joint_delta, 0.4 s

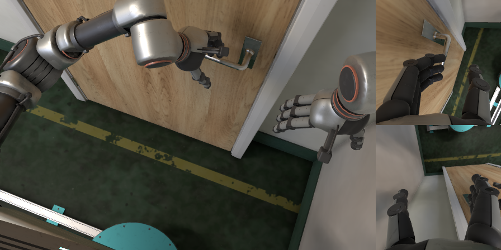R joints -24 134 32 98 -51 85 118, 477 -326 1196, 0 0 -100, 0 100 0, 126, tips 0 -75 145, 23 74 147, 0 74 147, -23 74 147. L joints 73 9 -49 93 -132 95 -113, 613 -66 1097, 51 -33 -79, -86 -16 -49, 54, tips 0 76 145, 23 4 138, 0 4 138, -23 4 138. Torso joints 684. Camera 186 -166 1913, 28 10 -95, 36 -93 0

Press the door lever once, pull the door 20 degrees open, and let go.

R500499500500500500500500 L536441442384438501468499t500500500i500500500m500500500r500500500
